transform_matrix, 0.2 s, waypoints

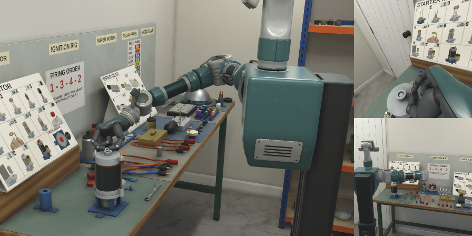R 513 -166 179, -13 73 -67, 99 17 0, 0, tips 17 35 106, 19 55 108, 6 45 64, -10 43 57, -22 41 52. Base. Camera 158 1017 656, 11 -95 -28, -99 -13 4
matrix: -0.113 0.985 -0.128 0.513 0.660 0.170 0.731 -0.166 0.742 -0.002 -0.670 0.179; gripper: 0.000; thumb: 0.017 0.035 0.106; index: 0.019 0.055 0.108; middle: 0.006 0.045 0.064; ring: -0.010 0.043 0.057; little: -0.022 0.041 0.052
base: 0.000 0.000 0.000

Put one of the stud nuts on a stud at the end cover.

matrix: -0.118 0.985 -0.129 0.513 0.664 0.175 0.727 -0.165 0.738 0.000 -0.674 0.179; gripper: 0.001; thumb: 0.017 0.039 0.105; index: 0.020 0.051 0.106; ring: -0.010 0.042 0.057; little: -0.021 0.040 0.053
